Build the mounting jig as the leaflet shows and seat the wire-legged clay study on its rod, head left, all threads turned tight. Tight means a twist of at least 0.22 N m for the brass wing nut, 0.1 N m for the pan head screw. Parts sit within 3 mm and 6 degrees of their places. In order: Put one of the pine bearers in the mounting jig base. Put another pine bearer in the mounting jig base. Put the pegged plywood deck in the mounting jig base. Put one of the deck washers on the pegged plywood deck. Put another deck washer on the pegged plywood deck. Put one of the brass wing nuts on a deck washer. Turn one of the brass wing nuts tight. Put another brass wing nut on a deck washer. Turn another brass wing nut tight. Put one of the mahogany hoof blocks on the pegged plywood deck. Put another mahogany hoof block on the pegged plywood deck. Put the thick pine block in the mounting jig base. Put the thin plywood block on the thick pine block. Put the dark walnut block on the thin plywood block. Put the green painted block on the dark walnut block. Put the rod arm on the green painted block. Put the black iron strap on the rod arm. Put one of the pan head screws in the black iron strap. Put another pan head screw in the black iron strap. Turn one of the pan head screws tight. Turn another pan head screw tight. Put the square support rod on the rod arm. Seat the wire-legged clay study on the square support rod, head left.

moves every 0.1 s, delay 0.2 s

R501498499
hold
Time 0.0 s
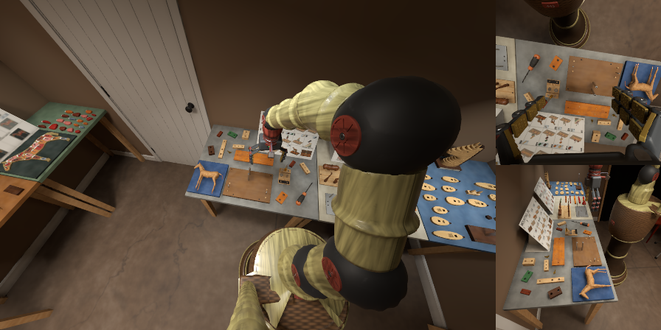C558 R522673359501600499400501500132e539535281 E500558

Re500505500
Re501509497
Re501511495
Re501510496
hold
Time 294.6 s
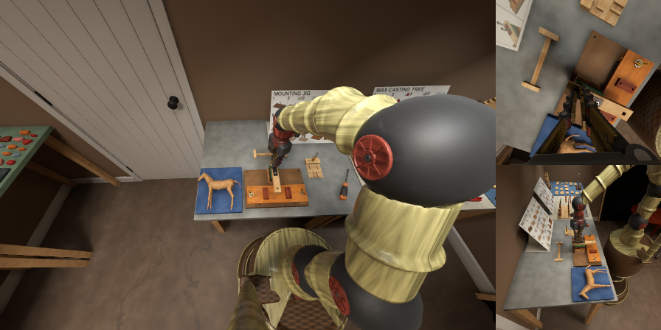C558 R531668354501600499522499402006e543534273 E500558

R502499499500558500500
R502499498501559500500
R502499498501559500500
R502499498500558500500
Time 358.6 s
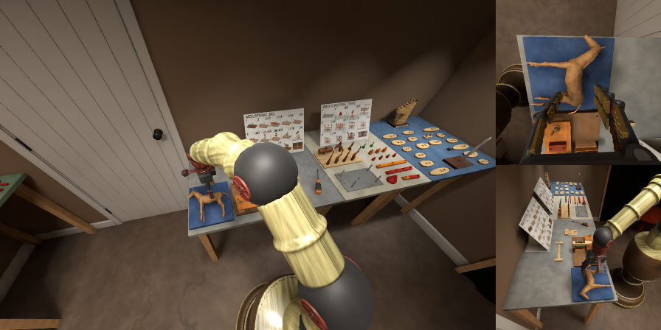C547 R452677372501600506473494596070e507555295 E499547

R497498504500499500500 B492501495
R498498504 B492501496
R499498504500499501500 B493501497
R499498503 B494501498
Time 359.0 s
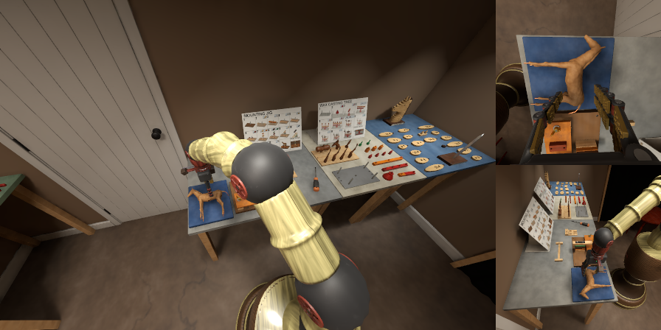C547 R450677374502600506472494596070e506556296 E499547

R500498502 B495500498
R500498501 B497500498
R500498501 B498500498
hold
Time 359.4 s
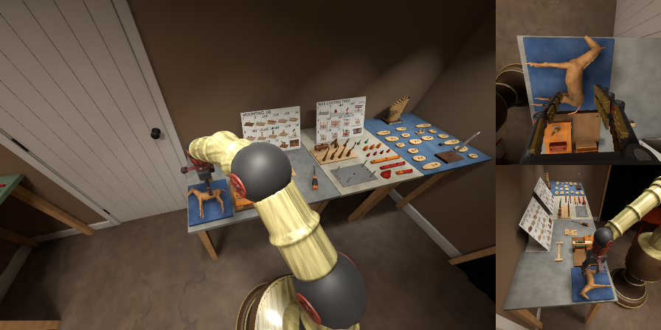C547 R450677375501600507472494596070e506557297 E499547

hold
hold
hold
R501503498
R502509497
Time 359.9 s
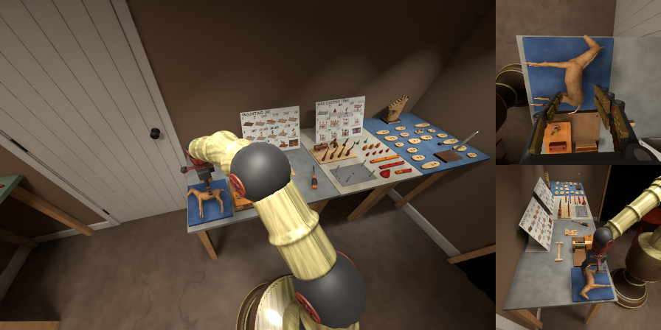C547 R450677376501600507472494596070e506557297 E499547

R502516496
R502520496500500499500
R502522496
R502522497
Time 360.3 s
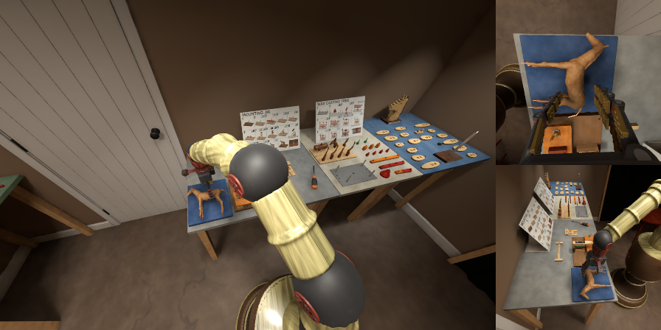C547 R450683375501600507472494596070e504559298 E499547

R501517498
R501511499
R501504499
hold
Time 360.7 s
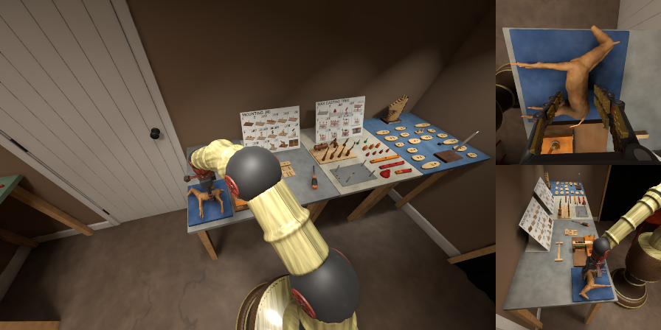C547 R450692374502600506472494596070e503562300 E499547

R501498499
R501498499500500500460
hold
hold
hold
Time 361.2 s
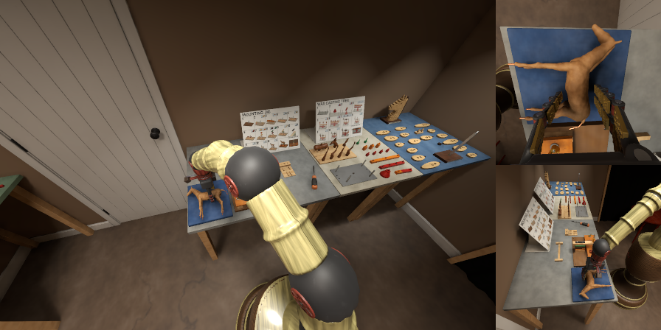C547 R450692374502600506472494596070e503562300 E499547

hold
hold
hold
hold
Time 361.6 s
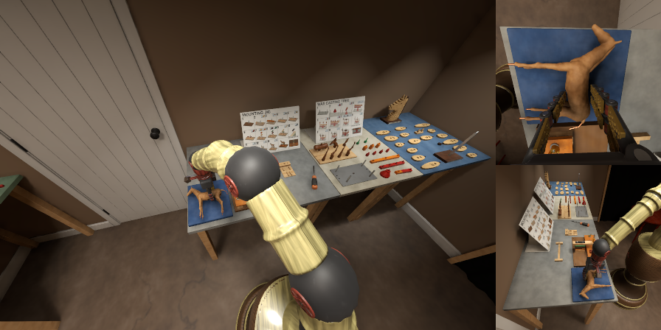C547 R450692374502600507472494596048e503562300 E499547

hold
hold
hold
hold
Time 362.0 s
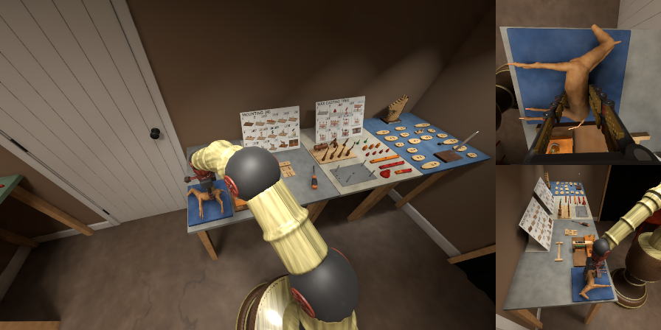C547 R450692374502600507472494596047e503562300 E499547

R501490499501500502500
R501480499501500504500
R502466500504499508500
R506458500508499511500
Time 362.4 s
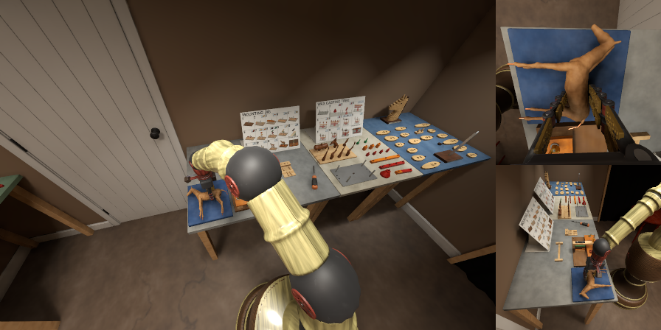C547 R450689374500600507472493596047e505560298 E499547

R508460501512500512500
R508466502514500512500
R507472503515500511500
R507474503516500511500
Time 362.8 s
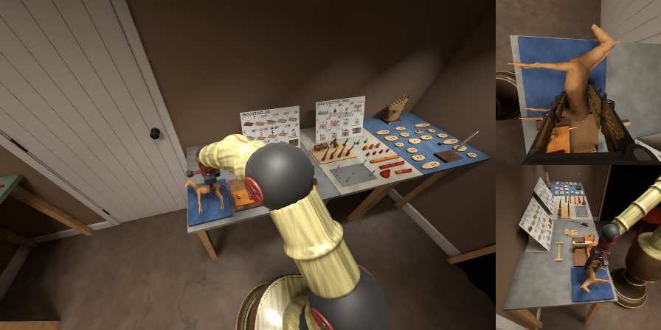C547 R452673375481595525474470592047e515550288 E499547

R509474503517501510500
R510474502517501510500
R511473502517500510500
R513475503516500510500
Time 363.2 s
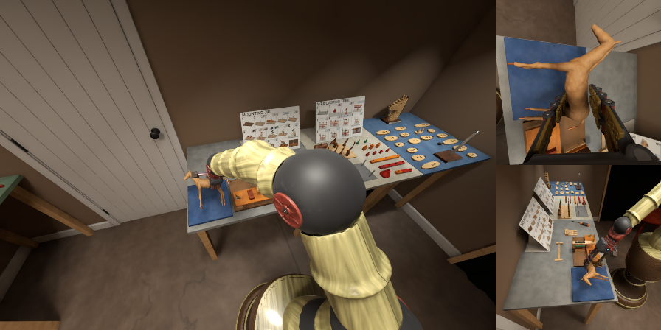C547 R455664377468582547481446582047e524544276 E499547

R517476504517501509500
R520477506518501509500
R524477506518502507500
R526478506518502506500
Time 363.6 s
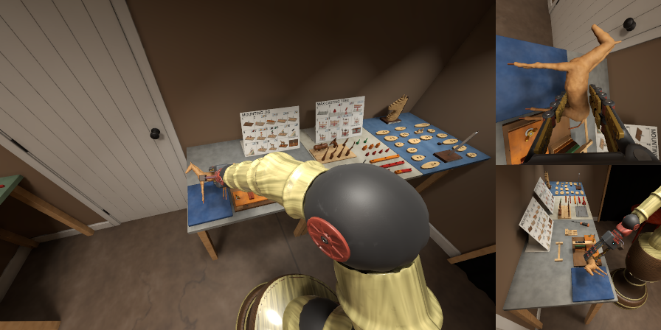C547 R461656379460566564489427568047e531542267 E499547

R525482506516503503500
R521487504514504500500
R518488505512505499500
R518489504512505498500
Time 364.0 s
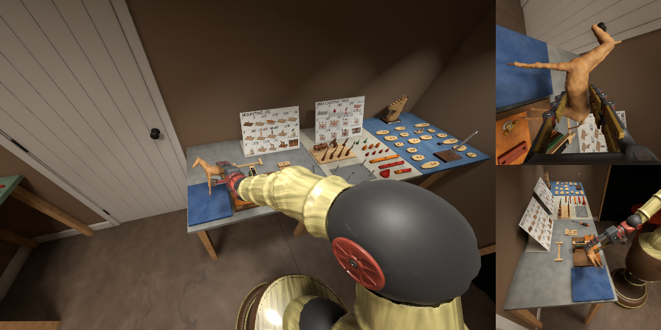C547 R471649382460546580495412548047e535542263 E499547

R519489504511505498500
R519488503511504498500
R518488504511504499500
R519489503512504499500
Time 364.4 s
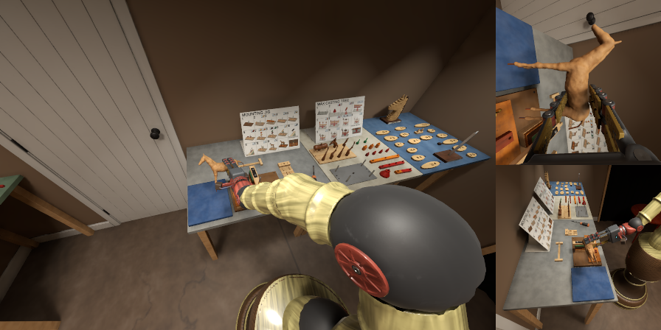C547 R477646384466535587494407535047e536543262 E499547

R520490503511504499500
R521489504511504499500
R523489504511504499500
R526489504511503500500
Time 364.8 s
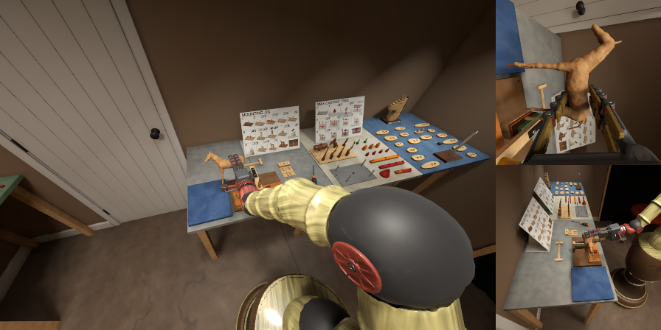C547 R486642386472519594494402519047e536545263 E499547

R537491506511503500500
R550493507511503500500
R557497505509502501500
R556501501506501502500
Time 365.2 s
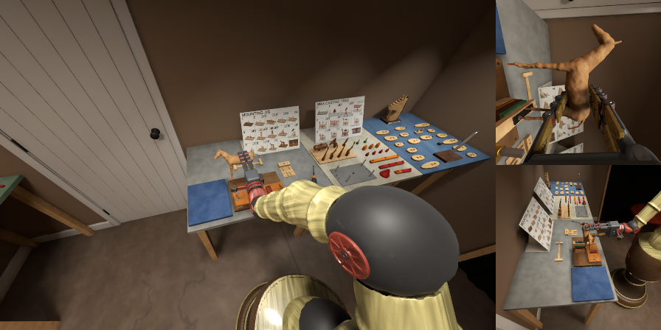C547 R502639389475505597494400504047e538548266 E499547

R543507490504501501500
R527511479
R515513472
R509512472
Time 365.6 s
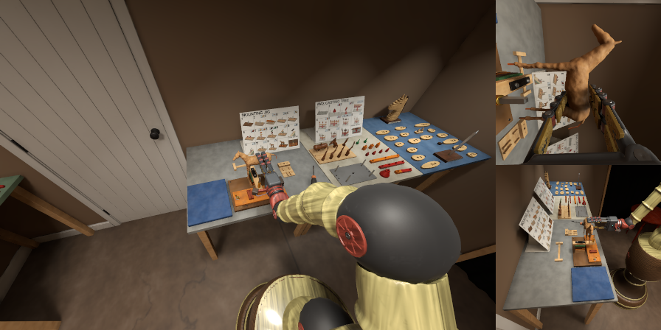C547 R517643383475501597495400499047e542550268 E499547

R506511476
R505508482501500501500
R503505489
R502501495
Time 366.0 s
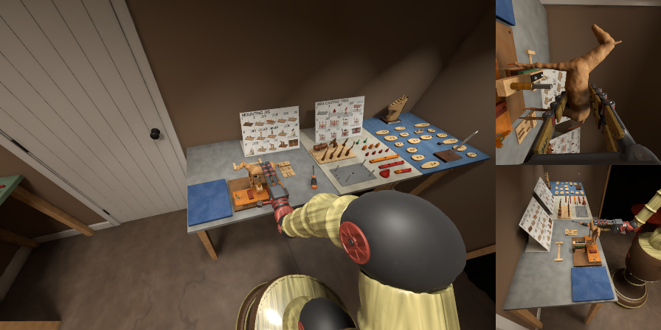C547 R520647376475500597495400499047e543551267 E499547

hold
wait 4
R501497498
hold
hold
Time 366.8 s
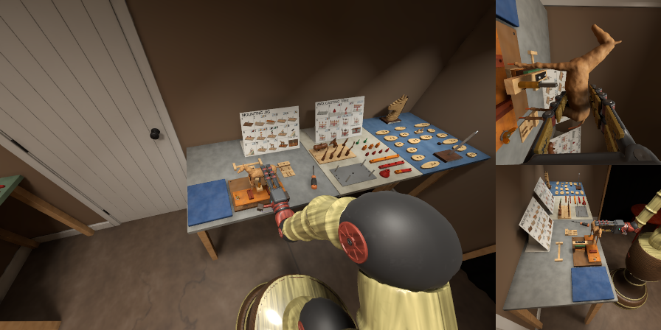C547 R520648374475500597495400499047e543552267 E499547

hold
R501498499
R500500499
R500502500
R500503500500499501500
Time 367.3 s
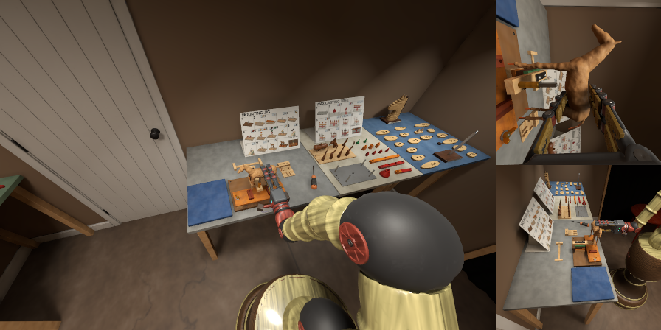C547 R520648374475500597495400499047e543552267 E499547

R500504500
R501503499
R501503499500500501500
R500502499
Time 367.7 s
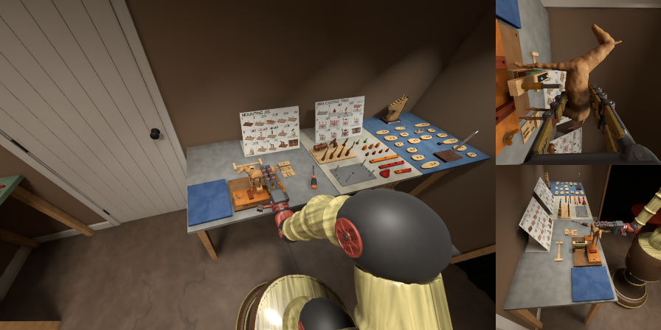C547 R519651375474500597496400499047e543553269 E499547

R500503499
R501503499
R502504499
R502504499
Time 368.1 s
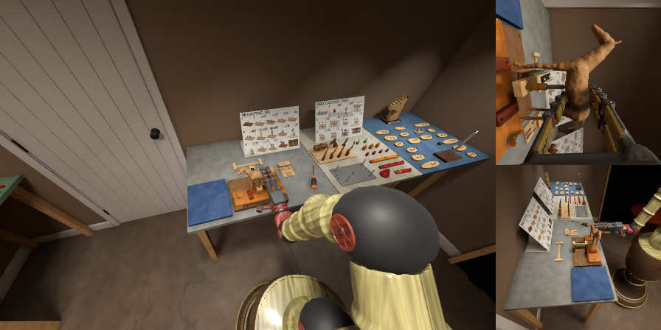C547 R519653375474500597496400499047e542555271 E499547

R501503499
R500502499
R500503499
R501504499
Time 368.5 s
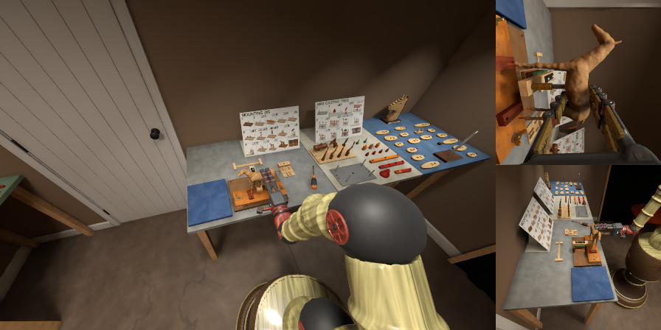C547 R519655375474500597496400500047e542556273 E499547

R502504499
R502503499
R501503499
hold
